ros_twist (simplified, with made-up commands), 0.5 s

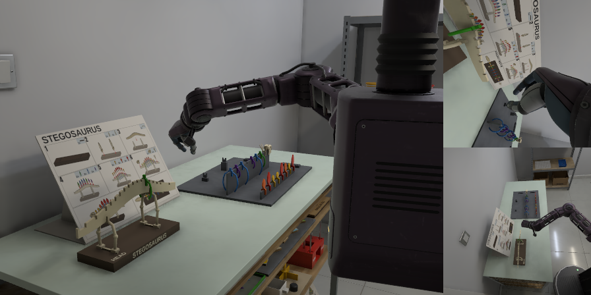R 527 -489 214, -7 -61 -79, 97 -24 9, 8, tips 13 25 105, 13 54 106, 5 37 63, -8 34 56, -18 32 50. Base. Camera 104 550 474, 29 -93 -22, -95 -30 0

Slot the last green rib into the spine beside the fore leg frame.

twist: {linear: {x: 0.001, y: -0.001, z: 0.000}, angular: {x: 0.00, y: 0.00, z: 0.00}}
gripper: {position: 0.007}
thumb: {thumb_x: 0.000, thumb_y: 0.000, thumb_z: 0.000}
index: {index_x: 0.000, index_y: 0.000, index_z: 0.000}
middle: {middle_x: 0.000, middle_y: 0.000, middle_z: 0.000}
ring: {ring_x: 0.000, ring_y: 0.000, ring_z: 0.000}
little: {little_x: 0.000, little_y: 0.000, little_z: 0.000}
cmd_vel: {linear: {x: -0.017, y: -0.230}, angular: {z: 0.143}}
